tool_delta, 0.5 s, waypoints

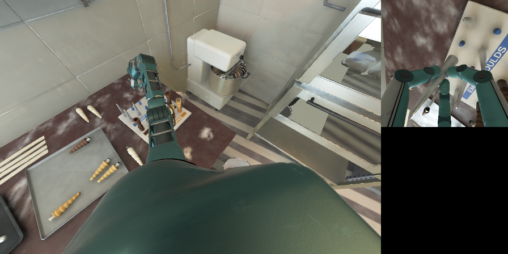R -313 527 597, -35 93 14, 59 33 -73, 15, tips 0 -16 152, 12 7 150, -15 9 152. Base. Camera 1472, 0 86 50, 100 0 0

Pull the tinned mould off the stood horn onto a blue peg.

R601544476511471535485t500502499i500500500m503498499 B500500500
